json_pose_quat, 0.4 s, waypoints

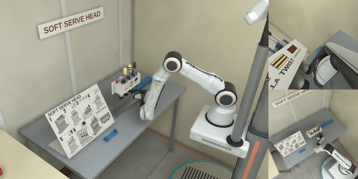R 702 -76 126, 96 -27 -9, -27 -96 0, 0, tips 30 62 114, 25 67 176, 9 62 106, -14 57 94, -31 55 85. Base. Camera -67 1296 1128, 41 -74 -53, -87 -50 1
{"arm": {"position": [0.702, -0.076, 0.126], "rotation": [0.095, 0.731, -0.101, 0.668], "gripper": 0.000, "thumb": [0.030, 0.062, 0.114], "index": [0.025, 0.067, 0.176], "middle": [0.009, 0.062, 0.106], "ring": [-0.014, 0.057, 0.094], "little": [-0.031, 0.055, 0.085]}, "base": [0.000, 0.000, 0.000]}

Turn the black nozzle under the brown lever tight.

{"arm": {"position": [0.716, -0.075, 0.126], "rotation": [0.093, 0.731, -0.099, 0.669], "thumb": [0.030, 0.063, 0.114], "index": [0.024, 0.070, 0.177], "middle": [0.009, 0.061, 0.105], "ring": [-0.014, 0.058, 0.094], "little": [-0.032, 0.055, 0.086]}}
